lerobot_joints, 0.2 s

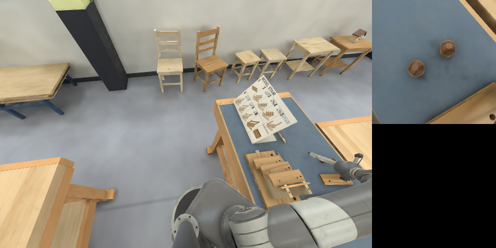R joints 36 68 -2 67 54 37 -16, 762 -391 32, 61 9 -79, 14 -99 -1, 152, tips 0 -119 157, 30 116 161, 0 116 161, -30 121 159. Torso joints 872. Base. Camera -6 200 867, 42 33 -84, 62 -78 0
{"j1.pos": 36.5, "j2.pos": 68.3, "j3.pos": -2.5, "j4.pos": 67.4, "j5.pos": 54.1, "j6.pos": 36.7, "j7.pos": -16.3, "grip.pos": 100, "thumb_x.pos": 0.0, "thumb_y.pos": -118.6, "thumb_z.pos": 156.7, "index_x.pos": 30.3, "index_y.pos": 116.3, "index_z.pos": 161.2, "middle_x.pos": 0.0, "middle_y.pos": 116.0, "middle_z.pos": 161.4, "ring_x.pos": -30.3, "ring_y.pos": 120.7, "ring_z.pos": 158.7, "t1.pos": 872.0, "forward.pos": 0.0, "left.pos": 0.0, "turn_left.pos": 0.0}

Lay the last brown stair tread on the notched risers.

{"j1.pos": 37.0, "j2.pos": 67.1, "j3.pos": -1.6, "j4.pos": 70.0, "j5.pos": 54.9, "j6.pos": 36.4, "j7.pos": -17.2, "grip.pos": 100, "thumb_x.pos": 0.0, "thumb_y.pos": -119.2, "thumb_z.pos": 156.1, "index_x.pos": 30.3, "index_y.pos": 117.3, "index_z.pos": 160.4, "middle_x.pos": 0.0, "middle_y.pos": 117.3, "middle_z.pos": 160.3, "ring_x.pos": -30.3, "ring_y.pos": 115.7, "ring_z.pos": 161.7, "t1.pos": 871.9, "forward.pos": 0.2, "left.pos": 0.0, "turn_left.pos": 0.0}
